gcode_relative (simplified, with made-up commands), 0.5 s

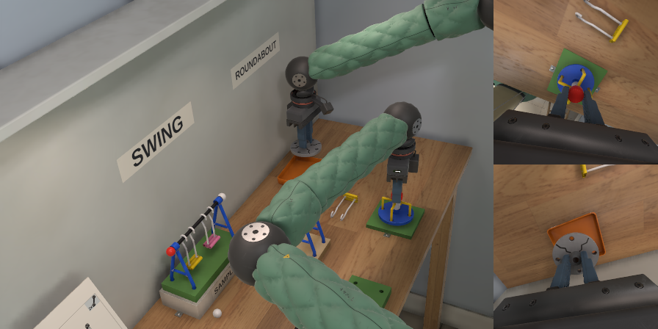R 845 -479 117, 0 0 -100, -1 100 0, 20. L 544 -410 85, 0 0 -100, 31 -95 0, 27. Base. Camera 115 689 980, 52 -64 -56, -81 -58 -10

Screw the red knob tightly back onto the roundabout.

T1 G91 G1 X0.1 Y0.0 Z0.1 A0.0 B0.0 C0.0 S12.6
T2 G91 G1 X0.1 Y0.0 Z0.0 A0.0 B0.4 C-58.7 S17.5
